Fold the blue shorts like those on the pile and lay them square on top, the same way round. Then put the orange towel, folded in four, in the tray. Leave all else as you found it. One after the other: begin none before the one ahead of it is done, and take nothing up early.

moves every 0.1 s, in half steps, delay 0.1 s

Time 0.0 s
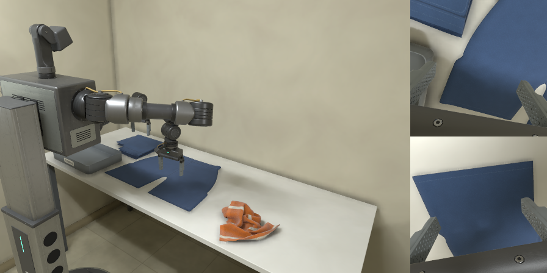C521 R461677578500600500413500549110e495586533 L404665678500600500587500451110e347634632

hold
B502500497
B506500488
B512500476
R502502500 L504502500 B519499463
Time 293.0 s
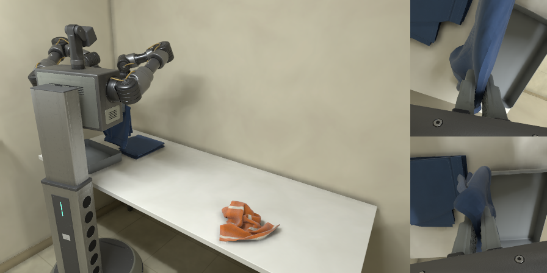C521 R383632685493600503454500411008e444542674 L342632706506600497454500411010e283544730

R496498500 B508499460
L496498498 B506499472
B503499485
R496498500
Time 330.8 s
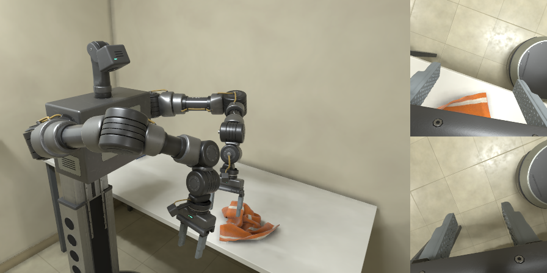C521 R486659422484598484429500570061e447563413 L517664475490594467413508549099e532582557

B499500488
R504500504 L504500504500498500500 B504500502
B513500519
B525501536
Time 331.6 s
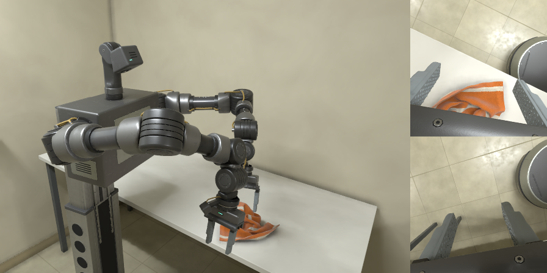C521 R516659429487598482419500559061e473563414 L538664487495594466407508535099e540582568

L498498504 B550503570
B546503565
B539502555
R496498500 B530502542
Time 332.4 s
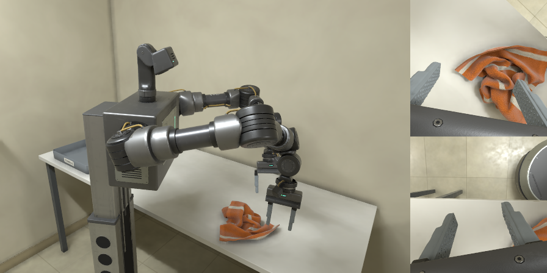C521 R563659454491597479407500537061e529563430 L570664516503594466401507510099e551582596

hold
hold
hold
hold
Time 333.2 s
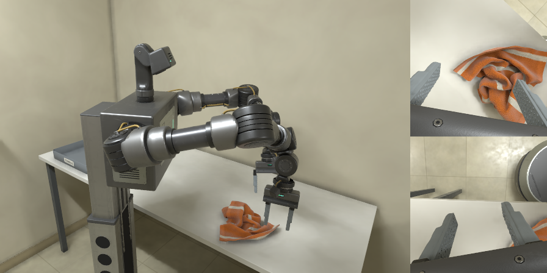C521 R561659454492598480406499534061e529563430 L569664515503594467401507511099e551582596

R481508531506474500500 L506508502510510498492
R472510537508466500500 L504510500512512498500
R468512541510464500500 L504510500514512499495
R468514541510462500500 L506514500516512499500
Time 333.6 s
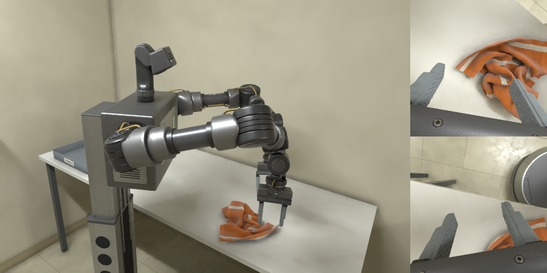C521 R556661462496599484401498511061e528562429 L570666516502597475402507520083e552580589

R470516541510462500500 L508514500516514499495
R472518541510462502500 L506514500514514501500
R470518541510464502500 L508514502514514501495
R470518541510464500500e502502504 L508516502514514499500
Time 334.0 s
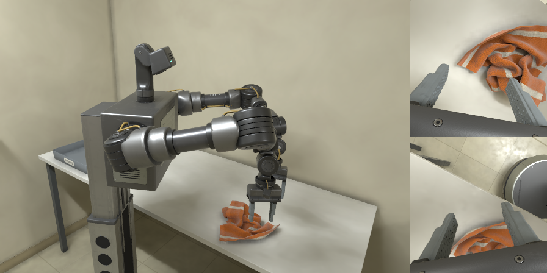C521 R551664469499599490401497488061e529564429 L571669516500599484404505528074e552580582

R470518539510464500500 L506516502516512499495
R470520539510462500500 L506516500516512499500
R470520539510462500500 L506516500514514499497
R472522537508464500500 L508516500512514498500
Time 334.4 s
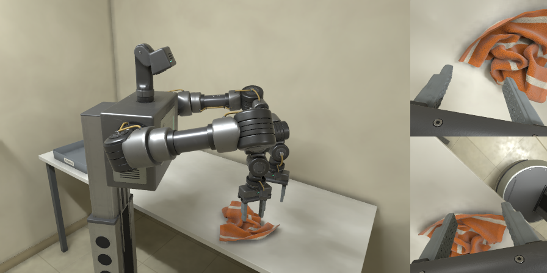C521 R545668478501600496408499462061e530565431 L573672516500600495407502538065e552579573

R472522537506464502500 L508518500508514498497
R471524535504462502500 L508518498504514500500
R471526535502462500500 L506520500502514500500
R471528533500462500500 L506520498500514500500
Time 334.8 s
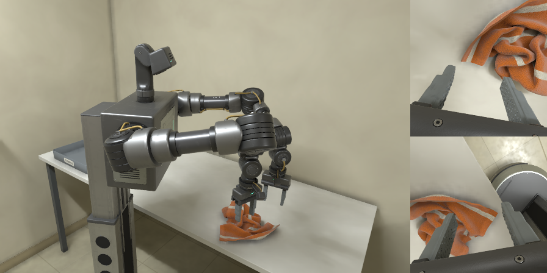C521 R539673485500600500421500439061e531569434 L575676516500600500412500547062e551581567

R473530533500462500497e508516540 L506520498500514500495
R471532533500462500497e506514546 L508522498500512500500
R471532533500462500500e506520542 L506524498500512500500
R473534533500462500500e506528538 L506524498500514500500
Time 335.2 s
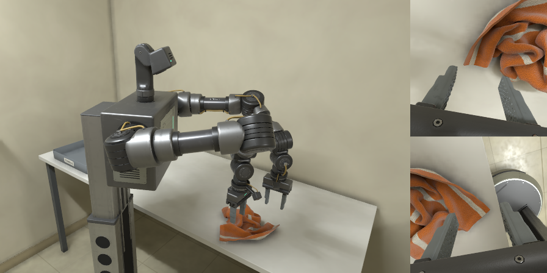C521 R533680492500600500441500420058e533572442 L576681515500600500417500555057e551583565

R475534533500462500500e504528542 L508522498500514498495
R473538531500460500500e504528542 L506524498500514498500
R473538529500462500500e502528542 L506524498500514500500
R475538527500466500500e503530534 L506524498500512500500
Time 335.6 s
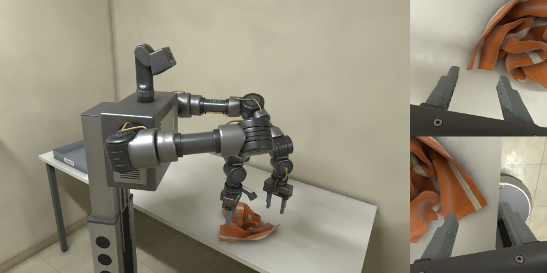C521 R527688500500600500468500405058e534579453 L578686515500600500424500564052e551587562

R479534525500470500500e501540528 L506524498500510500497
R483526519500476500500e501540516 L504516496500508500500
R487518513500482500500e502530508 L502512498500506500500
R492510506502490498500 L502506500500504500500
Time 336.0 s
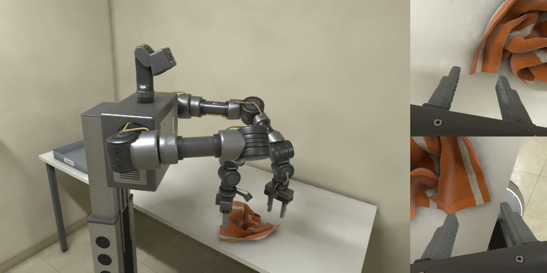C521 R524693504500600500484500401058e535585457 L578690514500600500427500569049e551589561

R496504502
R500500500500500500500
hold
hold
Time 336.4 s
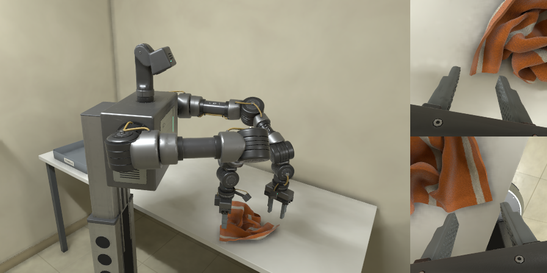C521 R523694504500600500487500401058e535587457 L579690515500600500428500570049e551590560

hold
R498506502 L502506502
R498514506500498500497 L506514502500498500497
R500524508e502534504 L508524504500496500500
R502530510500498500500 L512532504500496500500
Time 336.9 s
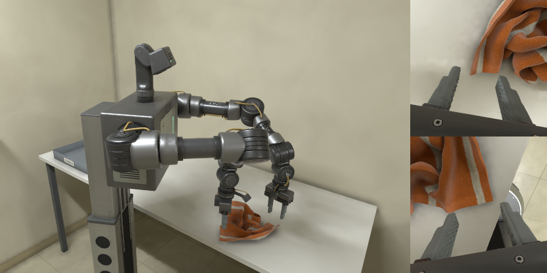C521 R523696505500600500488500401055e535590458 L579692515500600500428500569049e551592560

R500536510500496500500e498552504 L510540504500496500500
R500538510 L510542502500494498500
R498538506500498500500e496550500 L504544502
R498536502500498500497e496550492 L502544500
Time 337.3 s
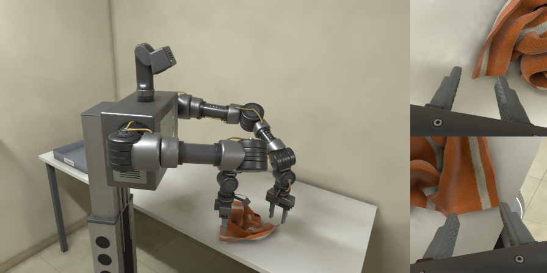C521 R523702507500600500490500400055e534597458 L581699516500600500426500567046e550597558

R500532500e496542492 L502540500
R502526500 L500536500500498500500
R500520500 L500528500
R500514500 L500520500e494524500
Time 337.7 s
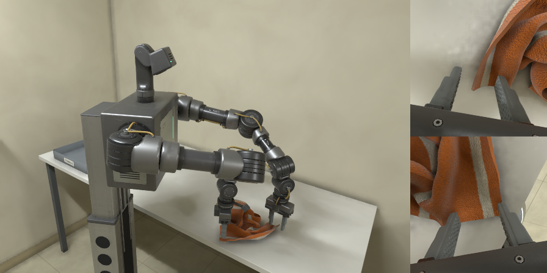C521 R523709507500600500491500400052e534606458 L582708516500600500425500566046e549604556

R498508500 L500510500
hold
R500500500
hold
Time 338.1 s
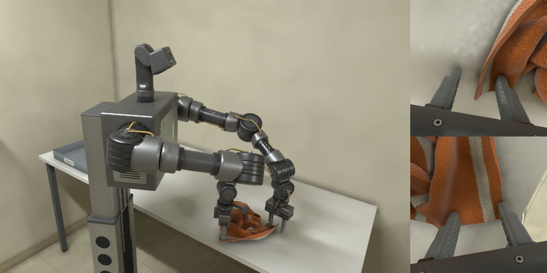C521 R523711507500600500491500400052e533607458 L582710516500600500424500565046e549607556

hold
R502502500 L500502500
R504504500 L500506500
R504506500 L498508500
R504504500
L500502500
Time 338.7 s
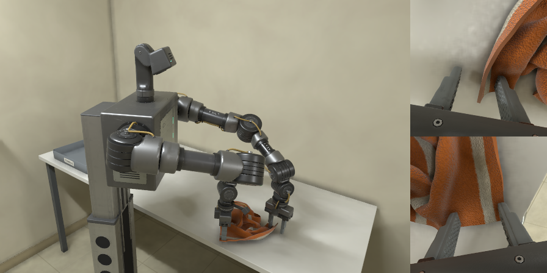C521 R524712507500600500491500400052e533608458 L582711516500600500424500566046e549608556

hold
R500500500 L500502500
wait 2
R500502500
L500502500
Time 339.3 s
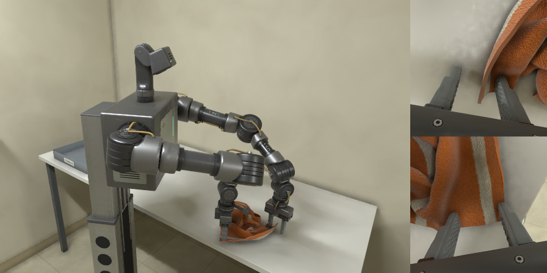C521 R524712507500600500491500400052e533608458 L582712516500600500424500566046e548608556

R500504500 L500504500
R500504500
R500504500500500500495 L500502502500500500495
R500504502 L498504502
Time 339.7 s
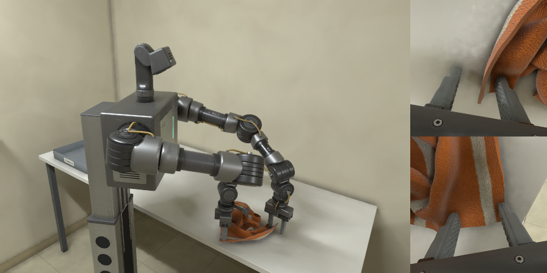C521 R524713507500600500491500400049e533608458 L582712516500600500424500566045e548608555

R502504506500500500492 L498504504500500500492
R502502506 L498504504
R500504506500500500497 L498504504498500500496
R500504506 L496504504
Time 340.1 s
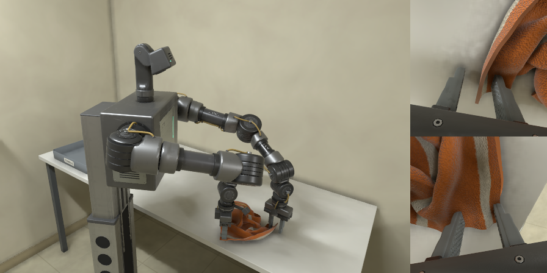C521 R524713508500600500491500400038e533609458 L581712517500600500424500565034e549608556

R500504506500500500494 L496504502500500500496
R502504508 L496504504
R502504506500500500496 L498504504500500498496
R502504506 L498504504
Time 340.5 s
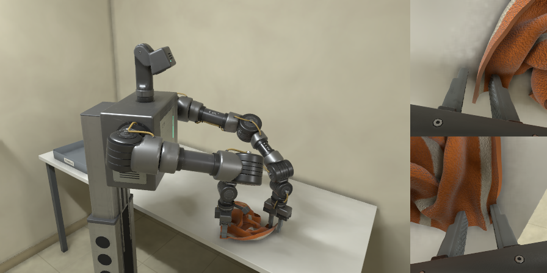C521 R524713509501600500491500400028e533609460 L580712517500600500424500565026e549608557

R500504506500500500495 L498504504500500500497
R500504506 L498504504
R500504506500500500495 L498504504500500500496
R500504506 L496506504
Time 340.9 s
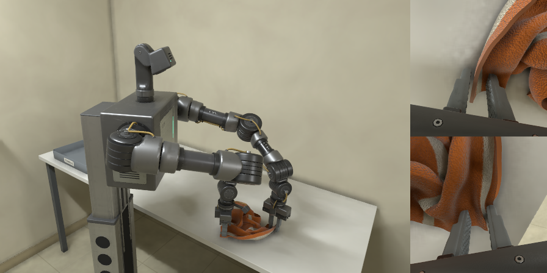C521 R524713510501600500491500400019e533609461 L580712518500600500424500565019e549608558

R500504508500500500494 L496504504500502500494
R500504508 L496504504
R502504508500500502493 L496504506500500498494
R502504508500500502493 L494506508500500498494
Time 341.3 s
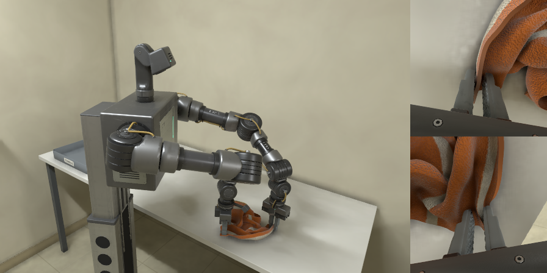C521 R524713511501600500491500400008e533609462 L579712518500600500425500566006e549607559

R500504508 L494504506500500500500
R500504506
hold
L500506502
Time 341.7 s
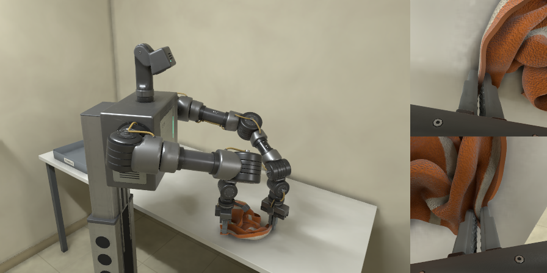C521 R525713513500600500491500400007e532609463 L578712519500600500425500566005e550607561

hold
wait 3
R498494498 L500494504500502500500
R498482496500496500500e503498486 L502480504500504500500
R496466496500494500500e505492476 L504464506500508500500
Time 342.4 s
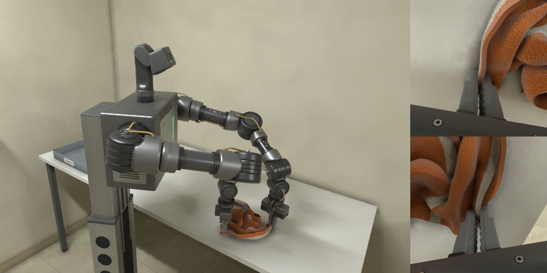C521 R525712512500600500491500400006e532609463 L578711519500600500425500566004e550607561

R494452494500492500500e507478478 L502450506500510500500
R494442490500492500490 L504440508500510500500
R494440490500490500500 L504438510500512500500
R494444488500484502500 L504440512500512500500
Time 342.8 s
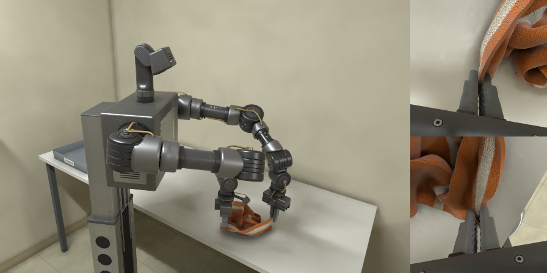C521 R524702511500600500497500400006e534605459 L579701521500600500430500571004e551599565

R494448488500478502500 L504444512500508500500
R497450484500474500500e504444488 L503446516500506500500
R499454482500472500500e504442488 L501448518500506502500
R501456482500472500500 L499450520500508502500
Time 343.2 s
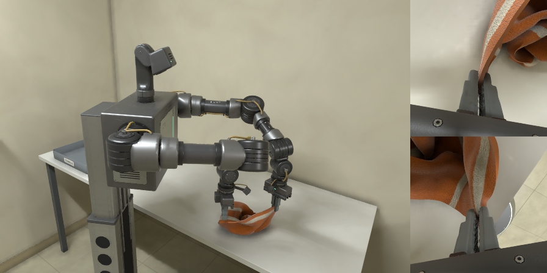C521 R523690507500600500515500401005e535591455 L580688524500600500435500576004e552588571

R501458482500472500500 L497452520500508500500
R503458478500472500500 L497452522500506500500
R505458478500472500500 L495452522500506500500
R507458480500474500500 L495452522500506500500
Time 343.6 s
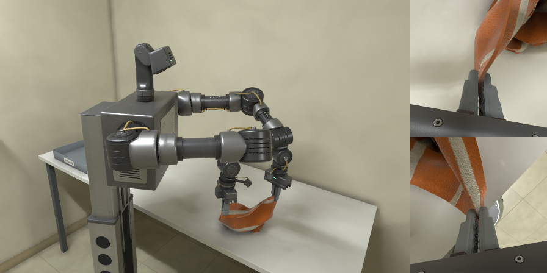C521 R523682504500600501532501405004e535585452 L579679528500600499438501579004e552582575

R507458480498474500500 L493452522502508500500
R507456482498472500500 L491450522502508500500
R507452482500472500500 L491448520e491458520
R509450484500474500500 L491446520500498502500e489456524
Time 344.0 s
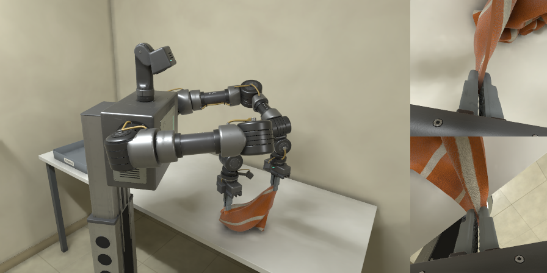C521 R525672499500600500552500414004e534575446 L578668533501600500442500582004e551572582

R511448484500476502500 L489444518500492502500
R513444485500478502500 L487442517500484500500
R515442485500478500500 L487442519500480500500
R515440485500478500500 L485440521500478500500
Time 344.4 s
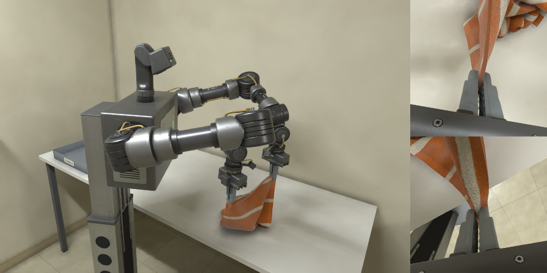C521 R527660496500600501565500424004e531565441 L575656537500600500435500576004e548564588

R515438485500478500500 L483438521500478500500
R517438483500478500500e479446477 L481436519500480500500e475444521
R519436483500478500500 L481436519500478502500e473440517
R519436483500478500500 L481436519500478502500e473448519
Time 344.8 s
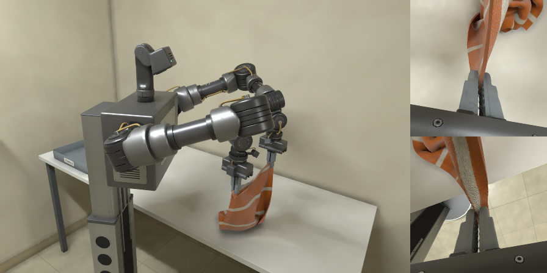C521 R530649493500600501575500434004e528557437 L572644541500600500425500567004e545558592

R519434485500478500500 L479436517500478500500e471450519
R521434487498478500500 L481436517500478500500e467444515
R518436489498478500500 L481436515500480500500e469450513
R518436489500480500500 L481436513500480500500e470454511
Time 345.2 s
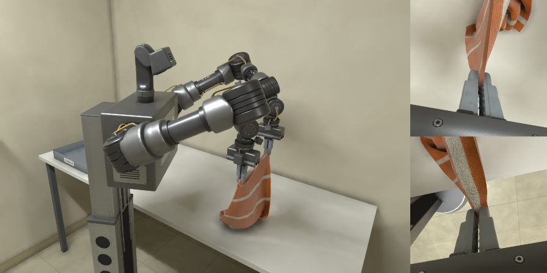C521 R534636490500600500584500446004e523548433 L569631544500600500416500554004e539546596

R516438489500482500500 L482436509500482500500e466448505
R516438489500482500500 L482438509500482502500e464450505
R516438491500482500500e468452501 L480436507500482502500
R518436493500480500500 L480436509500482500500
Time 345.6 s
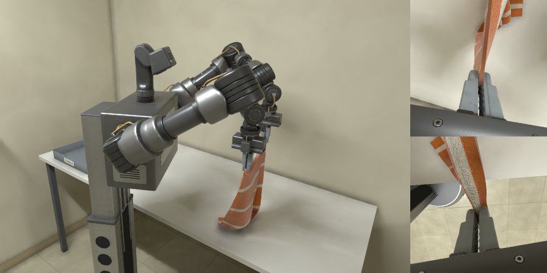C521 R538623488500600500591500458004e518539431 L565618546500600500409500542004e532536598

R518436495500482500500 L482436509500482500500e460452498
R518436495500482500500e461452512 L482438509502482500500e458452494
R518436493500482500500e455446518 L482436505502482500500e462460496
R518436493500482498500 L480436503500482500500e464464497
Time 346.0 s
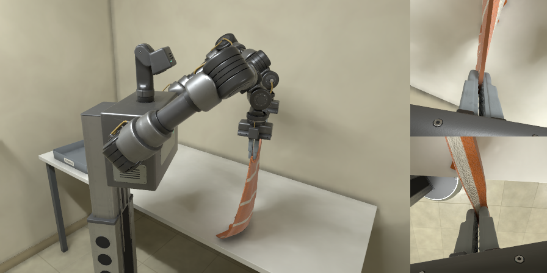C521 R542609487500600501595500470004e510530432 L561605548500600500405500530004e524527599

R518436495500482498500 L480436503500482502500e454456492
R516440497498484500500 L484440503500484502500e456460488
R514448497498486500500 L486446501500486500500
R512460498500488500500 L488458502500490500500
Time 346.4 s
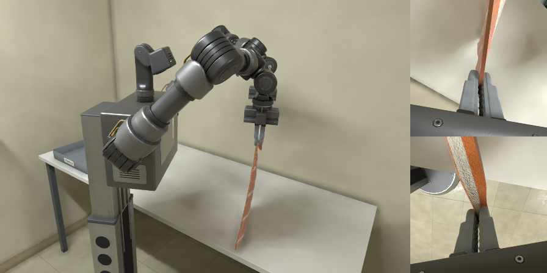C521 R545597486500600500598500481004e503521436 L557592549500600500402500518004e516519598

R510470498500490500500 L490472502500492500500
R506484500 L496486500
hold
hold
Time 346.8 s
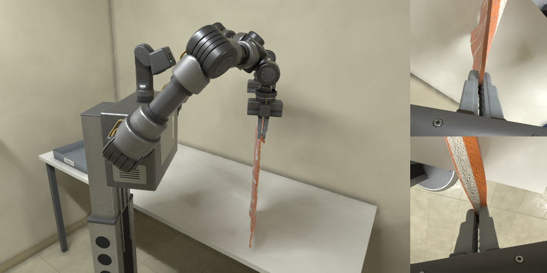C521 R547591485500600500599500487004e500518440 L556587549500600500401500513004e512516597

L500500500
hold
hold
hold
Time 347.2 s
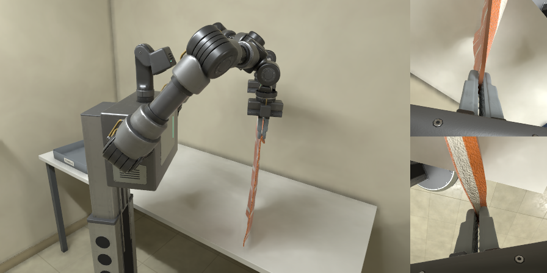C521 R547591485500600500599500486004e500518440 L556587549500600500401500514004e512516597

hold
hold
R500498498 L500496500
R500486498e500486498 L500484500e498484498
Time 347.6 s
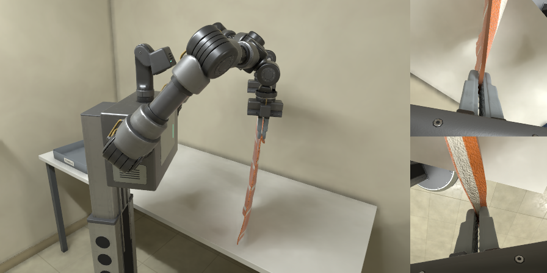C521 R547592485500600500599500486004e500518440 L556587549500600500401500514004e512516597

R498468500e500468498 L498468500e498466498
R498452500e498454500 L498452500e498454498
R498446500e496452502 L498448500e496452496
R498448500e498454502 L498450500e498454498
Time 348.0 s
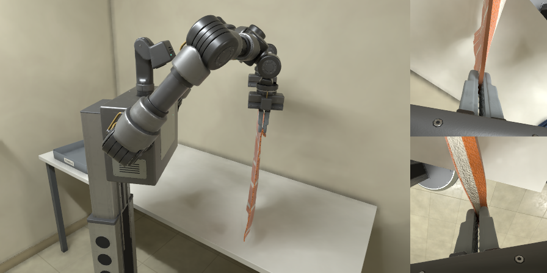C521 R547583485500600500599500487004e500510440 L556578549500600500401500514004e512508596

R500458500e500456500 L500456500e502458500
R500472500e506464494 L500470500e506464504
Re506482494
hold
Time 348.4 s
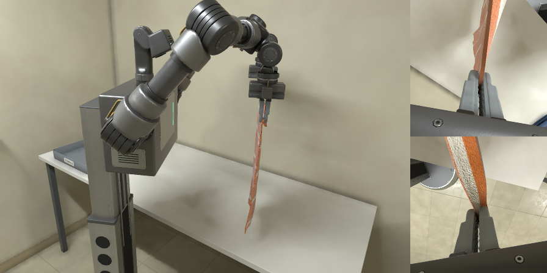C521 R547576485500600500599500486004e501503440 L556572549500600500401500513004e512500597

hold
hold
hold
R500498500
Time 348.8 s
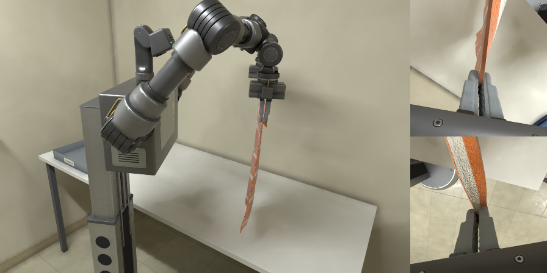C521 R547577485500600500599500486004e501503440 L556572549500600500401500514004e512501597

B497500500
B488500500
B476500502
B464500507
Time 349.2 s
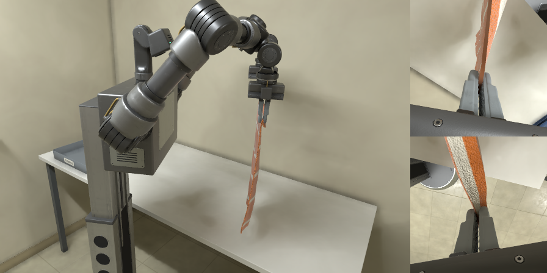C521 R544577484499600500599501485004e494503439 L554573547499600500401499516004e509501596

B454499512
B445498512
B439498511
B434498508
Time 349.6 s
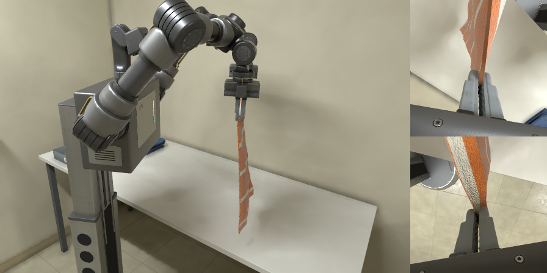C521 R520576489500600500599500486004e474503443 L529572552500600500401500514004e486501601

B432498506
B432498506
B436498504
L498498500 B441498503
